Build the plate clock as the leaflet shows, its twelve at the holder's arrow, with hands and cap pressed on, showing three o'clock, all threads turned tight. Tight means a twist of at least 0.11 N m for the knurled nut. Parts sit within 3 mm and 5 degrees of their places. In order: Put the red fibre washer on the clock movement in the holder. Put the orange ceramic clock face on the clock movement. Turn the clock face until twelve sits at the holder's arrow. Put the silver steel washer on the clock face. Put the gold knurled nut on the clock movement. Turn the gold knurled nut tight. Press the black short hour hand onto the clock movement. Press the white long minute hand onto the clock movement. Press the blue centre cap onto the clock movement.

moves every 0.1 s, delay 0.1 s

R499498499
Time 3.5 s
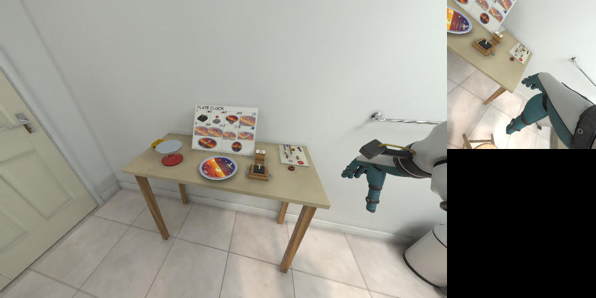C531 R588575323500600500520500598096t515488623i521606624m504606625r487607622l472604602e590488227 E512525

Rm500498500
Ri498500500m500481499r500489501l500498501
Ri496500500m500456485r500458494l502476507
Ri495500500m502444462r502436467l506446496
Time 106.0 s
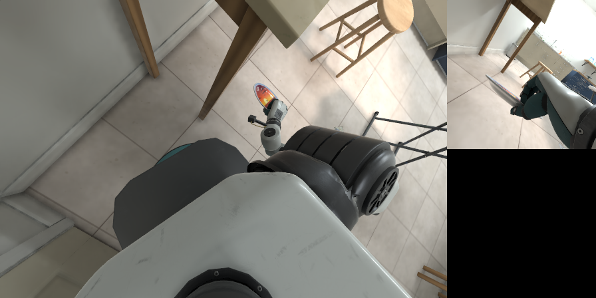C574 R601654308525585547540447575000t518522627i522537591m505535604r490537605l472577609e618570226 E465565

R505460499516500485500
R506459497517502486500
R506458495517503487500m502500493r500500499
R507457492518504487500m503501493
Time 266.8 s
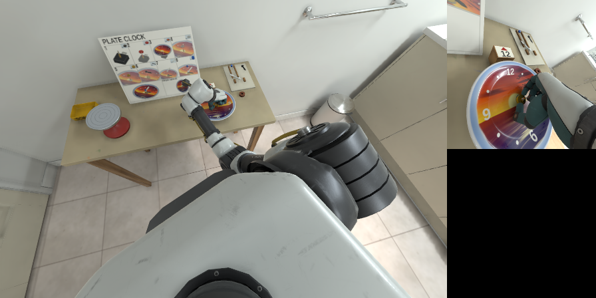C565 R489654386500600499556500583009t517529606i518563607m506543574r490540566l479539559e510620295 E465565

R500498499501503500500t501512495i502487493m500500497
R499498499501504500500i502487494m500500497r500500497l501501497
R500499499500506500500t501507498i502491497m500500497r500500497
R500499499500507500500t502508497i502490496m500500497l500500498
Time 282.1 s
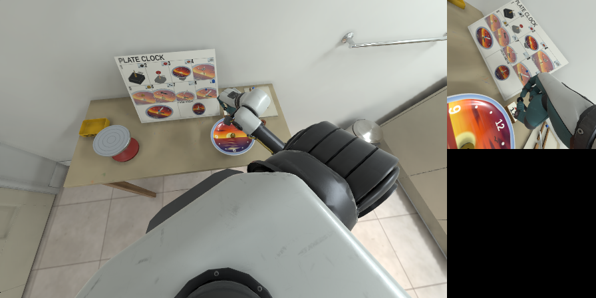C565 R499632363491596527431475568004t517533607i519558608m507545563r490543556l478541551e571618279 E465565

R495499497500498500500t501504497i501494497
Rt500502498i500495498
Rm500500501r500500501l501500501
R499499500m500500502
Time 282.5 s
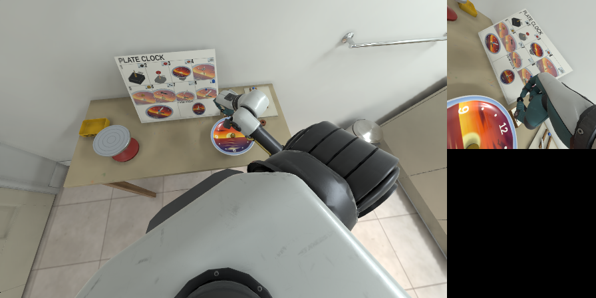C565 R498632362490596527429475565004t518533607i518558608m507545563r490543556l478541551e570619278 E465565

hold
B499502498
B496509486
B492521468
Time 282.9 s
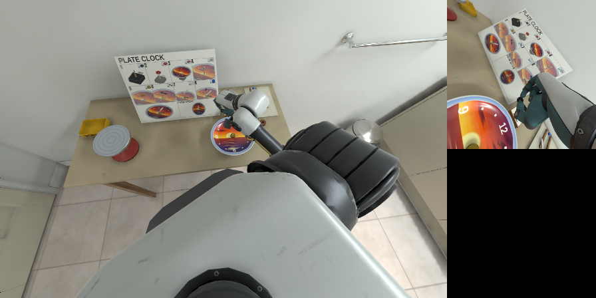C565 R498632362490596526429475565004t518533607i518558609m507545565r490543557l479541552e570619276 E465565

B488532452
B486540443
B486540443
B488533452
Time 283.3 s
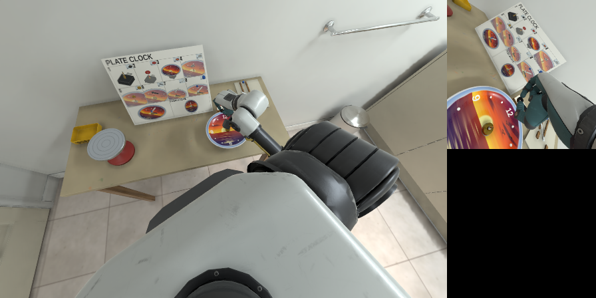C565 R497632361490596527429475565004t518533607i518558609m507545565r490543557l479541552e567619274 E465565

B492520469
hold
hold
hold
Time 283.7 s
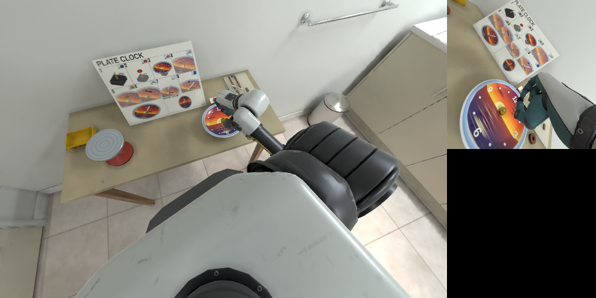C564 R498632363490596527429474565004t518533607i518558609m507545565r490543557l479541552e572618281 E465565

hold
hold
hold
hold
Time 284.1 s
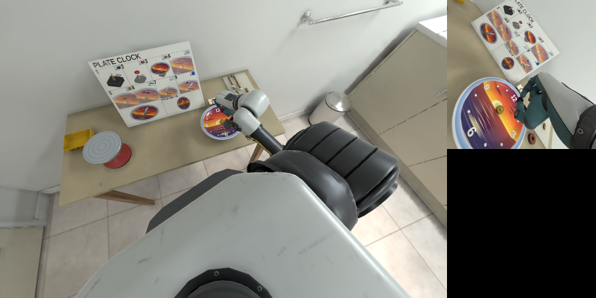C565 R498632361490596526429475565004t518533607i518558609m507545565r490543557l479541552e569619277 E465565

hold
hold
hold
hold
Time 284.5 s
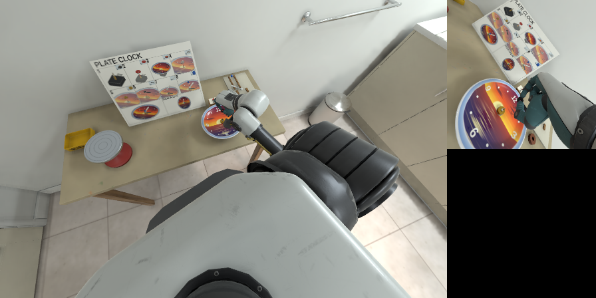C565 R498632362490596526429475565004t518533607i518558609m507545565r490543557l479541552e570618278 E465565

R498505500495500498500
R498513501490500496500
R498522504486499494500
R498526504484499494500
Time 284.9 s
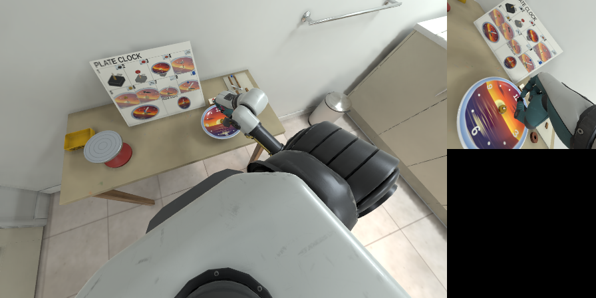C565 R498636362493598518428483567004t518533607i518558609m507545565r490543557l479541552e567620282 E465565

R498524504485499495500
R499517502489500496500i501495497r499500501
R499509500
R499503499498500499500
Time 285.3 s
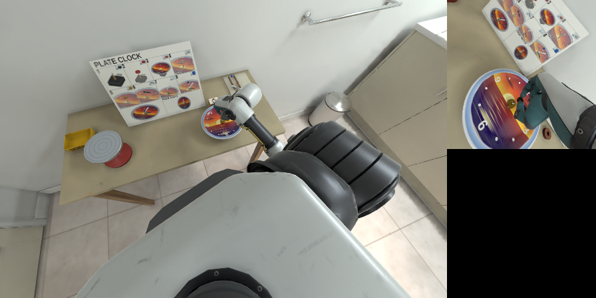C565 R498645362500600500427500568004t518533607i518558608m507545565r490543558l479541552e562621286 E465565

R499499499m500499501
hold
hold
hold
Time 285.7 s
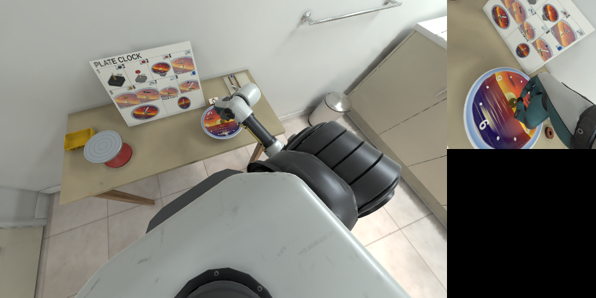C565 R498645362500600500427500568003t518533607i518558608m507544565r490543558l479541552e562621286 E465565

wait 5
R498500500
hold
hold
hold
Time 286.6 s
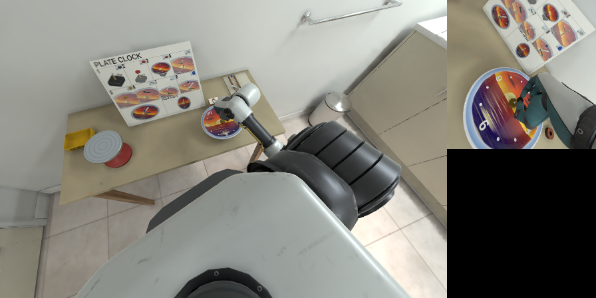C565 R498646363500600500427500568003t518533607i518558608m507544565r490543558l479541552e561621286 E465565

hold
R499499498
R498499497
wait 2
R499501499
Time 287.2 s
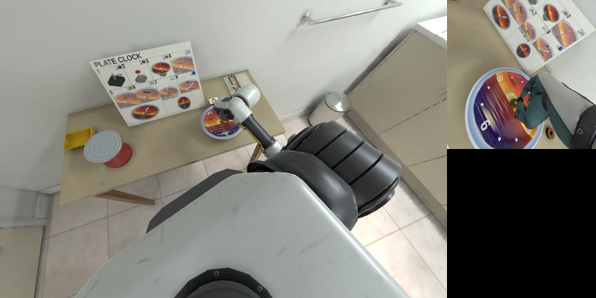C565 R498646362500600500427500568003t518533607i518558608m507544565r490543558l479541552e561621285 E465565

R499503500
R499504499
R499503500
R499504499
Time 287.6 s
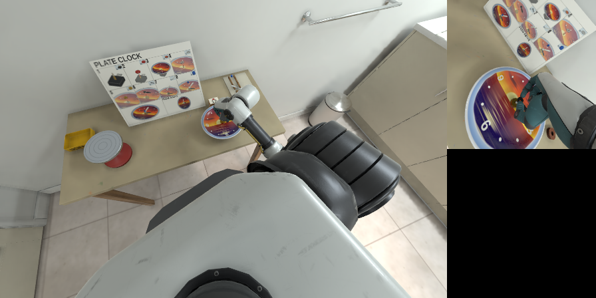C565 R498647362500600500427500568003t518533607i518558608m507544565r490543558l479541552e560622284 E465565

R499504500
R499505499
R499504500
R499503499
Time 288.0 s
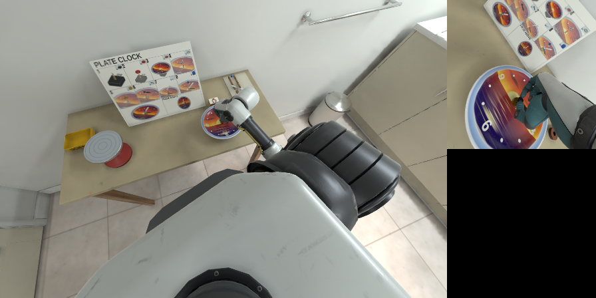C565 R498650362500600500427500568003t518533607i518558608m507544565r490543558l479541552e560622284 E465565

R499502500
Rt498503498i501494496m500500499
R499501500t499502499i501495497
hold
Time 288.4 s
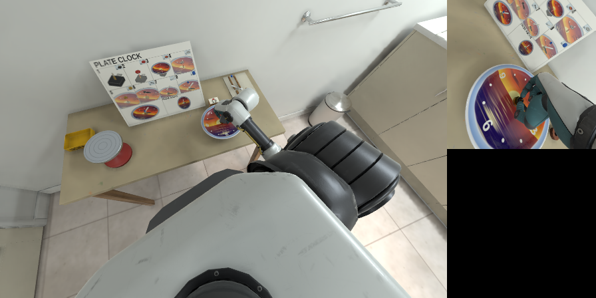C565 R498651362500600500427500568003t517532607i518558608m507544565r490543558l479541552e559622283 E465565

hold
R499500499t500503498i501494497
R499501499t500504498m500501500r500500499
Rm500501499r500500498l500500499
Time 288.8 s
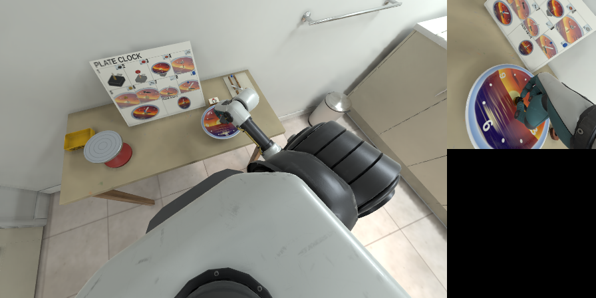C565 R498651362500600500427500568004t517532607i518558608m507545564r490542557l479541552e559622283 E465565

Rt500505497i501493496
Rt500506496i502492495m500500499
Rt500507496i502491495m500500499r500501499
Rt500509495i502490494
Rt501510495i502489494
Ri502488493
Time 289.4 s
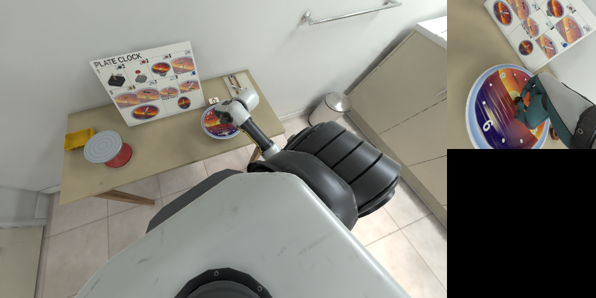C565 R498651362500600500427500568004t517533607i518558608m507545563r490543556l478541551e559622283 E465565

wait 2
R500501500500504500500
R500501499500508500500
R500501499500511500500
R499501499500511500500
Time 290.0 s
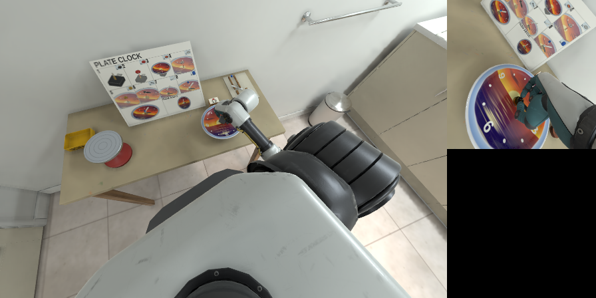C565 R498651362500600500431500573004t516533607i518558608m507545563r490543556l478541551e557623281 E465565

hold
R499501499500503499500
hold
hold
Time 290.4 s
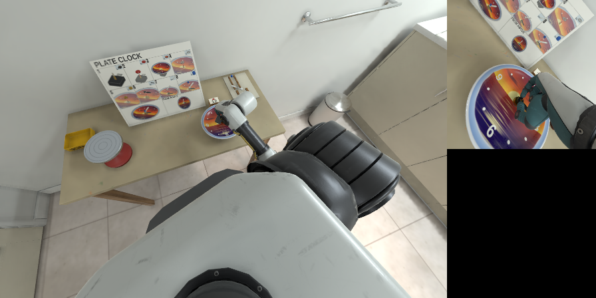C565 R498651362500600500437500578004t516533607i518558608m507545563r490543556l478541551e555625279 E465565

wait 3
R499502499
R500503499
R500505498
R500506498
R500507498
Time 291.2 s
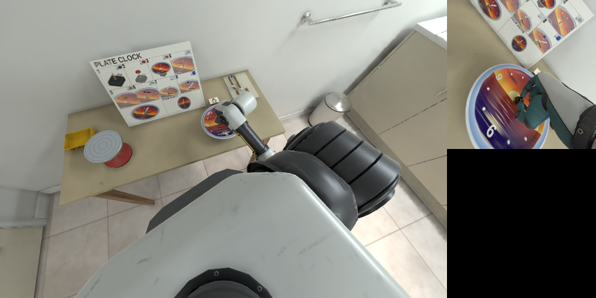C565 R498651362500600501438499578004t517533607i518558608m507545563r490543556l478541551e555625279 E465565

R500509498
R500510498
R500510498t502510495i502489495
R500510498
